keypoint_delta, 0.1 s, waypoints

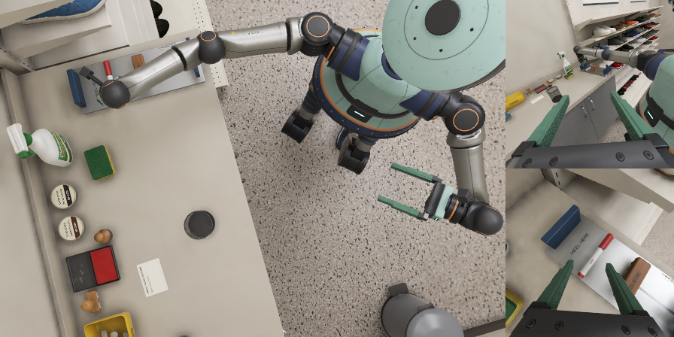R -413 1218 354, -35 88 33, 67 -1 74, 62. L 349 1012 59, -88 25 39, 44 15 89, 80. Camera 1289, 1 100 9, 100 -1 0

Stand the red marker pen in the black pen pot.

R497522498500500502500500501 L500500500
